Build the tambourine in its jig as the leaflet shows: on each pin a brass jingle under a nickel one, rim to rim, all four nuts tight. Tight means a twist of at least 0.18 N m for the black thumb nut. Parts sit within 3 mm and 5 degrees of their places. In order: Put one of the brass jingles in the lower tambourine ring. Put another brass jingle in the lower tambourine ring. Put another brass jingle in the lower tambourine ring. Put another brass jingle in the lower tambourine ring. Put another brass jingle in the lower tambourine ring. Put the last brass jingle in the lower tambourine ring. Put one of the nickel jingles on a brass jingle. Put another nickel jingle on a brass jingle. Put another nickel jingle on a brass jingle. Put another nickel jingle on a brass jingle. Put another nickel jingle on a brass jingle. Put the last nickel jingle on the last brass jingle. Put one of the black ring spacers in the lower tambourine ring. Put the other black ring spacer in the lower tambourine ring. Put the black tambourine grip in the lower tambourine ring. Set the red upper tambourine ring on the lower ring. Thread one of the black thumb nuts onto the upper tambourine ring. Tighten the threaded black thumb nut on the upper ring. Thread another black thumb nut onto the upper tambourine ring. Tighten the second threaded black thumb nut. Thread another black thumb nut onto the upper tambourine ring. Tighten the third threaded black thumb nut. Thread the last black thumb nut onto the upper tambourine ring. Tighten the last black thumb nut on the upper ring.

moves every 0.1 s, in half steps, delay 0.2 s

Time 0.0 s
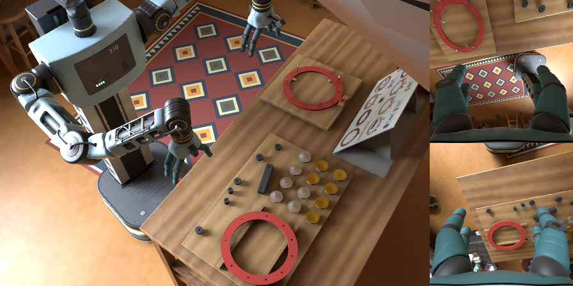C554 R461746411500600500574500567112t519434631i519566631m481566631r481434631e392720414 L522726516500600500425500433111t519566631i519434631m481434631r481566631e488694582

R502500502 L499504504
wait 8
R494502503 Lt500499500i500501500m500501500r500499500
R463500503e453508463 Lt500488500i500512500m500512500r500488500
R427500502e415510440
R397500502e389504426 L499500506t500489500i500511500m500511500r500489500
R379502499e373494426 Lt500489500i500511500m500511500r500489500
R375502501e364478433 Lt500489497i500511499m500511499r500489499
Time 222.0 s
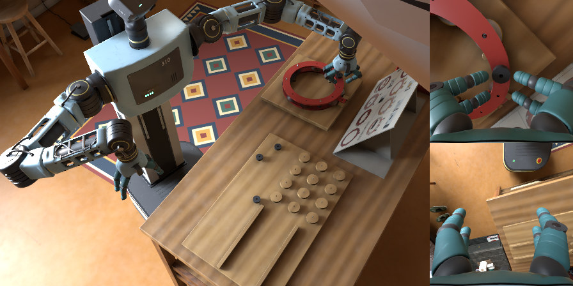C554 R422757406500600500579500561112t519434631i519566631m481566631r481434631e347722403 L603796532499600500599501510033t519525609i519475609m481475609r481525609e533729568

L511500522500334500500e512516469
L507500525500334498500
L502500527500334498500
L496502528500334498500
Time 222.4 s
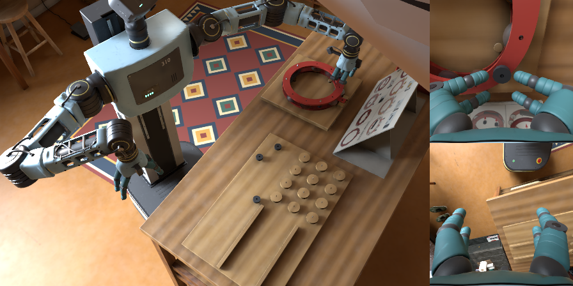C554 R422757406500600500579500561112t519434631i519566631m481566631r481434631e347722403 L606796534499600500555501583033t519525609i519475609m481475609r481525609e534731566

L492502529500334500500
L486500528500334500500
L480500526500334500500
L477500521500336498500
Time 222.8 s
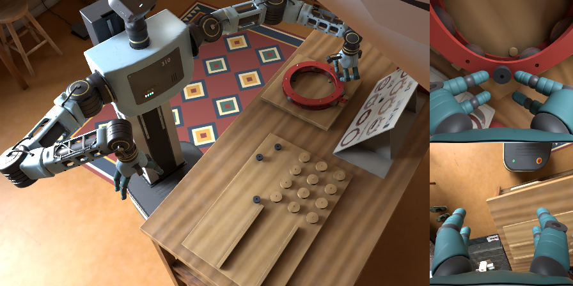C554 R422757406500600500579500561112t519434631i519566631m481566631r481434631e347722403 L606796538500600499469500595033t519525609i519475609m481475609r481525609e534730567

L473500517500334498500
L470500512500334498500
L467498506500334500500
L468498500498334500500
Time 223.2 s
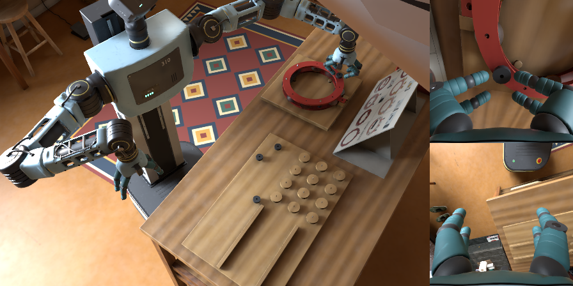C554 R422757406500600500579500561112t519434631i519566631m481566631r481434631e347722403 L604796540501600500407501536033t519525609i519475609m481475609r481525609e532727570

L471498494498336500500
L471500488498334500500
L476500485500334500500
L480500481500334500500
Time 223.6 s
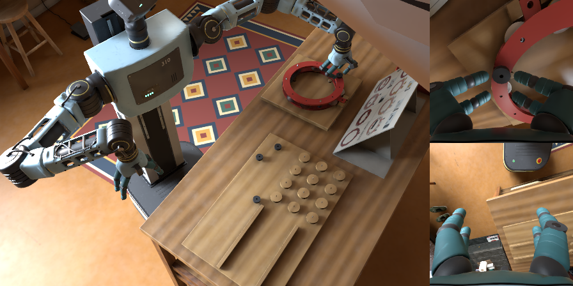C554 R422757406500600500579500561112t519434631i519566631m481566631r481434631e347722403 L600796540501600500413501450033t519525609i519475609m481475609r481525609e530722573

L487500478500334500500
L491502477500336500500
L495504475500334500500
L501506478500338500500
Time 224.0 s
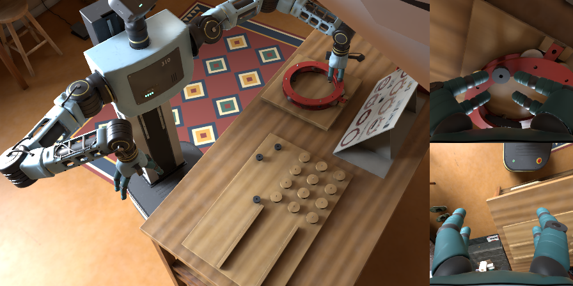C554 R422757406500600500579500561112t519434631i519566631m481566631r481434631e347722403 L598796537500600501485501401033t519525609i519475609m481475609r481525609e530722574

L502506484500374498500
L499504492500424500500
L496502497500466498500
hold
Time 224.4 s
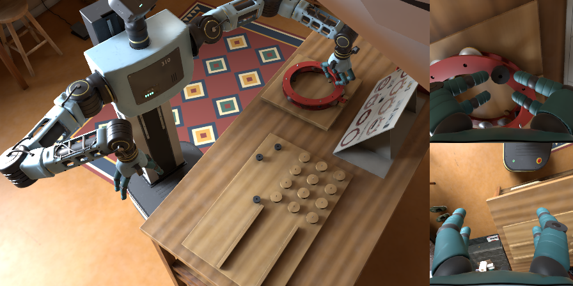C554 R422757406500600500579500561112t519434631i519566631m481566631r481434631e347722403 L599797533499600501561501421033t519525609i519475609m481475609r481525609e531725572

hold
hold
L495500503500500500500t500497500i500504500m500503500r500497500
Lt500495500i500505500m500505500r500495500
Lt500495500i500505500
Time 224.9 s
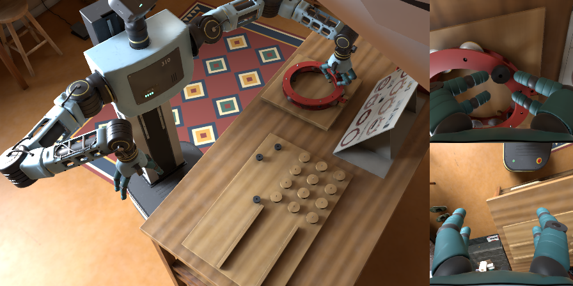C554 R422757406500600500579500561112t519434631i519566631m481566631r481434631e347722403 L599797533500600501568501426033t519525609i519475609m481475609r481525609e532725571

hold
Lt500498499i500503499m500503499r500497499
Lt500498498i500505497m500505497r500495497
L494500503500504500500t500497497i500507496m500506496r500494496
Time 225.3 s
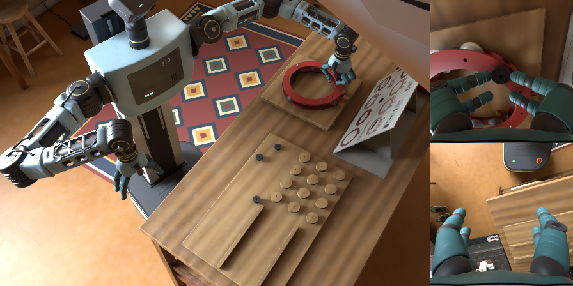C554 R422757406500600500579500561112t519434631i519566631m481566631r481434631e347722403 L599797533499600501568501426024t519519609i519479609m481480609r481520609e532726571

L491500507500540500500i500506496r500496497
L488500514500588500500t500496498i500507496m500504498r500496498
L487500522500632500500i500506497m500502500r500498500
L488500529500654498500r500498500
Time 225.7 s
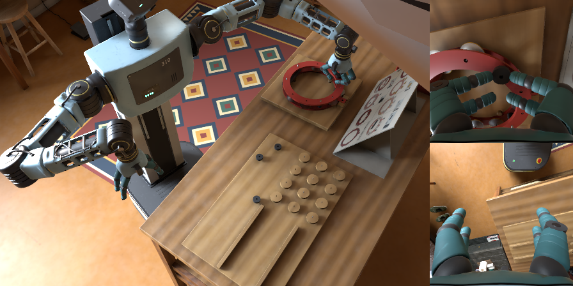C554 R422757406500600500579500561112t519434631i519566631m481566631r481434631e347722403 L599797533499600501565501424021t519518608i519481608m481485606r481515606e532725571

L494500529498662500500t500496499
L498500528498666500500t500497499i500505498r500500501
L504500527500666500500m500499501r500502501
L509500523500666500500t500498499i500504498m500498501
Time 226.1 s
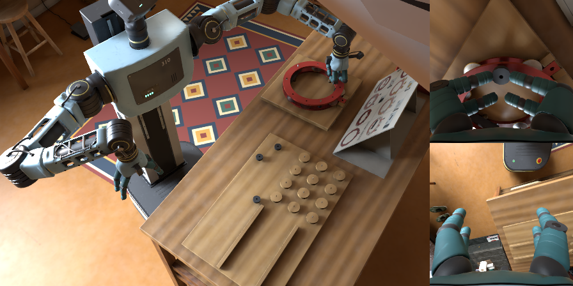C554 R422757406500600500579500561112t519434631i519566631m481566631r481434631e347722403 L598797536500600501496501400020t519518608i519481608m481487606r481513606e530722573

L513500520500666500500i500503499m500497502r500503502
L516500516500666500500t500499500
L519500511500668500500
L520500505500668500500t500498499r500501500
